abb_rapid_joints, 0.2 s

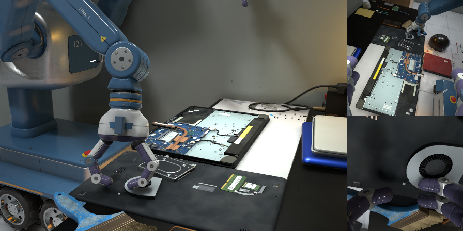R joints 133 25 81 -47 -47 -7, 600 -470 21, 8 -33 -94, 94 34 -4, 30, tips 0 -24 130, 12 24 131, -12 23 130. L joints 150 2 66 54 -82 5, 613 52 364, 9 -82 -57, -98 -18 11, 126, tips 0 75 145, 12 -74 147, -12 -74 147. Torso joints 188. Camera 936 -958 349, -40 86 -31, 91 42 -1
T_ROB_R: MoveAbsJ [133.0,24.6,80.8,-47.5,-47.0,-7.5], vmax, fine, tool0;
T_ROB_R: g_MoveTo 30.4;
T_ROB_R: Set_thumb [0.0,-24.0,129.5];
T_ROB_R: Set_index [11.5,24.1,131.0];
T_ROB_R: Set_middle [-11.5,23.0,130.2];
T_ROB_L: MoveAbsJ [150.0,2.2,66.2,53.9,-81.6,4.5], vmax, fine, tool0;
T_ROB_L: g_MoveTo 126.1;
T_ROB_L: Set_thumb [0.0,75.1,145.4];
T_ROB_L: Set_index [11.5,-74.1,146.5];
T_ROB_L: Set_middle [-11.5,-74.1,146.5];
Set_torso [187.6];

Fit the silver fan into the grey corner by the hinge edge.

T_ROB_R: MoveAbsJ [134.5,24.5,80.3,-45.4,-48.2,-7.9], vmax, fine, tool0;
T_ROB_R: g_MoveTo 30.7;
T_ROB_R: Set_thumb [0.0,-23.9,129.6];
T_ROB_R: Set_index [11.5,25.1,132.5];
T_ROB_R: Set_middle [-11.5,23.1,130.2];
T_ROB_L: MoveAbsJ [150.1,2.2,66.3,53.9,-81.6,4.5], vmax, fine, tool0;
